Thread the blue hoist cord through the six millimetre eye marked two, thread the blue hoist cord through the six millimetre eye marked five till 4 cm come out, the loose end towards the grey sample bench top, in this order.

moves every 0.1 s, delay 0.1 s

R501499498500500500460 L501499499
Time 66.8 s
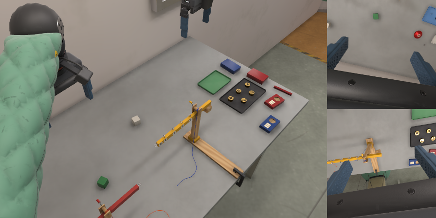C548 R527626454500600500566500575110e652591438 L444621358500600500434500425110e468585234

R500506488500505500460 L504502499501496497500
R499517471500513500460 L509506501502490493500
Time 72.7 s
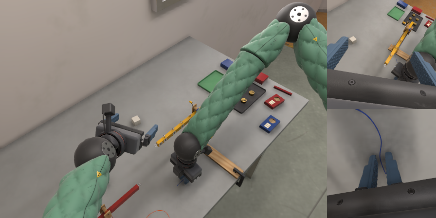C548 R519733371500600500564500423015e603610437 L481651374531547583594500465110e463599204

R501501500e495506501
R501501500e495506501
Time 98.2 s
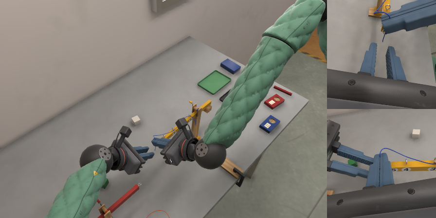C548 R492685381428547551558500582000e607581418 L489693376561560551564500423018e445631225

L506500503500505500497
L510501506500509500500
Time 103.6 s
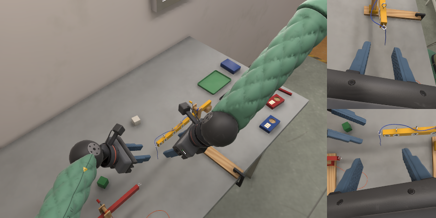C548 R508674369453582533558500582070e626568414 L484688373566560544556500417049e445632224

L490451492e505486494
L490456492e504489496
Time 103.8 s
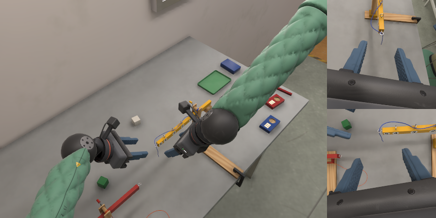C548 R509673369454583532558500582070e627568414 L482678371566561544556500417050e446628221

L495472496
hold
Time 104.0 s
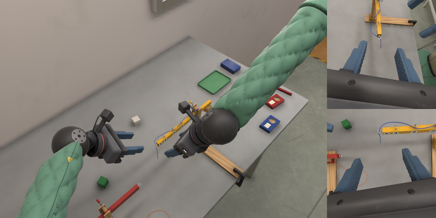C548 R508673369455583532558500582070e627568414 L480669370566560544556500417050e448625219

L502498501
hold
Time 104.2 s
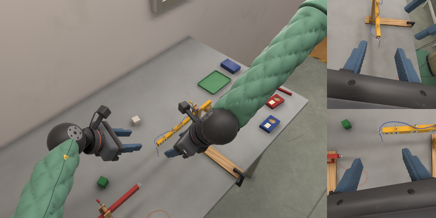C548 R508673369455583532558500582070e627568414 L479666369566560544556500417050e448624219

hold
hold
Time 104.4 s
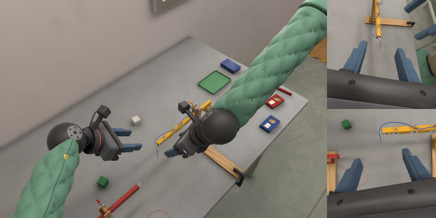C548 R508673369455583532558500582070e627568414 L479666369566560544556500417050e448624219

hold
hold
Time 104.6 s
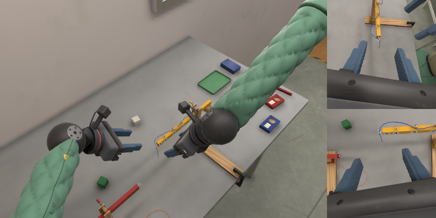C548 R508673369455583532558500582070e627568414 L479666369566560544556500417050e448624219

hold
hold
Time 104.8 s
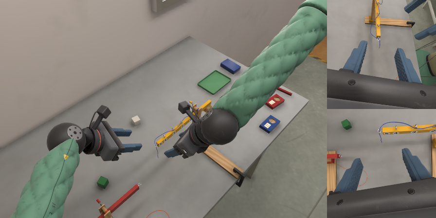C548 R508673369455583532558500582070e627568414 L479666369566560544556500417050e448624219

hold
hold
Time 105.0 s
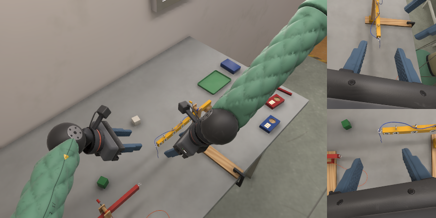C548 R508673369455583532558500582070e627568414 L479666369566560544556500417050e448625219

hold
hold
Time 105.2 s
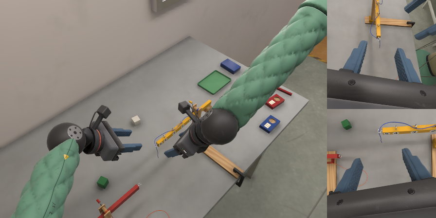C548 R508673369455583532558500582070e627568414 L479666369566560544556500417050e448625219

hold
hold
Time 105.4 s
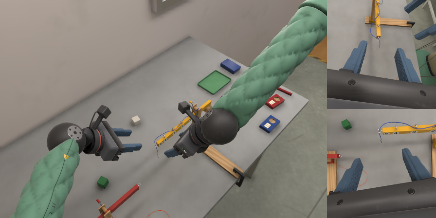C548 R508673369455583532558500582070e627568414 L479666369566560544556500417050e448624219

done
